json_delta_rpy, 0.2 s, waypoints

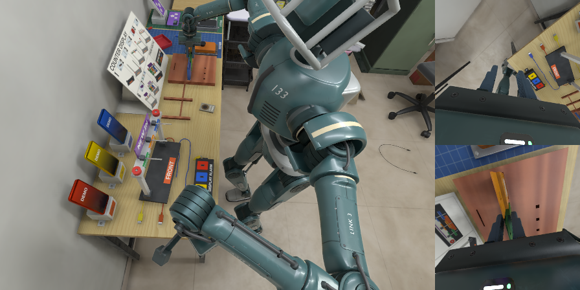R 238 -639 66, 1 1 -100, -97 26 -1, 18. L 392 325 294, -1 2 -100, 37 -93 -2, 42. Base. Camera 409 456 906, -18 -51 -84, -97 24 6

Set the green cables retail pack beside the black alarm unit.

{"right": {"position": {"x": 0.1, "y": 0.0, "z": 0.2}, "grip": 0.12}, "left": {"position": {"x": -0.1, "y": 0.0, "z": 0.3}}, "base": {"forward": -0.1, "left": -0.1, "turn_left": 0.0}}
